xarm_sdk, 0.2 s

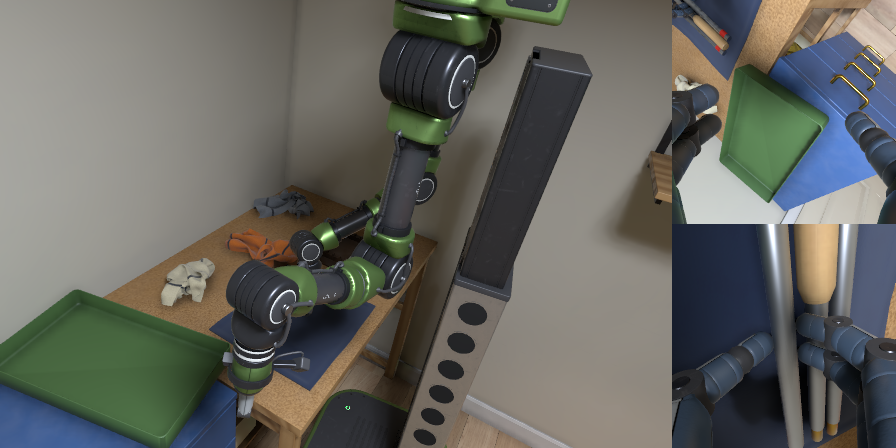R 350 46 25, 41 -6 -91, 90 -12 42, 16, tips 0 -16 145, 12 17 146, -12 17 146. L 217 504 303, 25 -44 -86, -29 81 -50, 89, tips 0 53 146, 12 -53 147, -12 -53 147. Base. Camera -34 956 939, 25 -81 -52, -92 -37 13
right.set_servo_cartesian([350.3, 46.2, 24.9, 155.2, 0.3, 82.1])
right.set_gripper_position(107)
right.move_thumb(0.0, -16.2, 144.9)
right.move_index(11.5, 16.8, 146.4)
right.move_middle(-11.5, 16.8, 146.3)
left.set_servo_cartesian([217.1, 504.2, 302.6, -149.7, 4.4, -157.6])
left.set_gripper_position(601)
left.move_thumb(0.0, 53.5, 146.0)
left.move_index(11.5, -52.8, 147.0)
left.move_middle(-11.5, -52.8, 147.0)
base.move(0.0, 0.0, 0.0)

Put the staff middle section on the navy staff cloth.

right.set_servo_cartesian([350.0, 46.4, 25.0, 155.2, 0.3, 82.1])
right.set_gripper_position(162)
right.move_thumb(0.0, -20.8, 145.0)
right.move_index(11.5, 19.8, 146.4)
right.move_middle(-11.5, 18.7, 146.4)
left.set_servo_cartesian([217.0, 504.3, 302.6, -149.8, 4.4, -157.6])
left.set_gripper_position(604)
left.move_thumb(0.0, 53.8, 146.0)
left.move_index(11.5, -53.2, 147.0)
left.move_middle(-11.5, -53.2, 147.0)
base.move(0.2, 0.1, 0.0)
